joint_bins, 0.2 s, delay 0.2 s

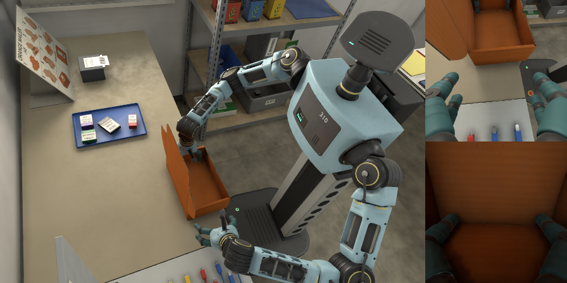R joints 36 35 -55 90 48 -89 33, 461 -193 763, 0 -3 -100, 99 15 -1, 105, tips 20 -59 129, 19 62 128, -19 53 131, -19 -54 131. L joints 24 46 -29 99 87 -81 26, 450 165 878, -2 -64 -76, -100 2 1, 104, tips 19 60 131, 19 -60 131, -19 -60 131, -19 61 131. Torso joints 707. Base. Camera 677 474 1794, -28 -56 -78, -95 29 13

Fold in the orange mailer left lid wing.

128 128 128 128 128 128 128 204 128 128 128 128 128 128 128 128 128 128 128 128 105 136 131 168 119 148 158 237 128 128 128 128 128 128 128 128 128 128 128 128 128 128 128 128
